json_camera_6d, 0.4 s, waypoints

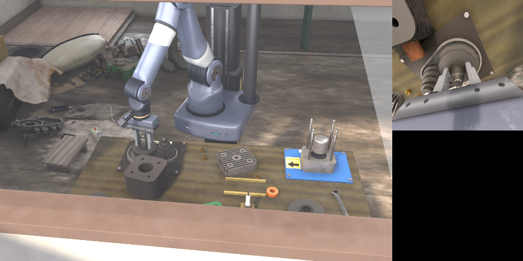R -187 48 1538, 2 82 57, -93 -19 31, 39. Base. Camera 961, -2 -83 -56
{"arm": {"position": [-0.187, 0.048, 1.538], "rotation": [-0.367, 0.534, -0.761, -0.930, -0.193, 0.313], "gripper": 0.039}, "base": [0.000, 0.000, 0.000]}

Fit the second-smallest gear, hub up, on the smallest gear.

{"arm": {"position": [-0.187, 0.055, 1.542], "rotation": [-0.367, 0.533, -0.762, -0.930, -0.194, 0.312], "gripper": 0.029}, "base": [0.000, 0.000, 0.000]}
